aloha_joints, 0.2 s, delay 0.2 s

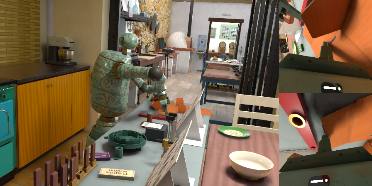R joints 114 44 -126 128 -145 78 -102, 461 -207 805, 33 -7 -94, 13 99 -3, 0. L joints 50 26 -59 107 79 -66 96, 464 -45 796, 14 -74 -66, -25 62 -75, 0. Torso joints 231. Base. Camera 227 -2148 1372, 1 98 -21, 100 0 7
[0.881, 0.450, -1.037, 1.875, 1.375, -1.150, 1.681, 0.00, 1.982, 0.773, -2.195, 2.228, -2.531, 1.370, -1.787, 0.00, 0.231, 0.000, 0.000, 0.000]

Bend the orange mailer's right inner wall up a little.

[0.877, 0.435, -1.050, 1.839, 1.374, -1.152, 1.670, 0.00, 2.034, 0.715, -2.129, 2.237, -2.439, 1.415, -1.794, 0.00, 0.230, 0.000, 0.000, 0.000]
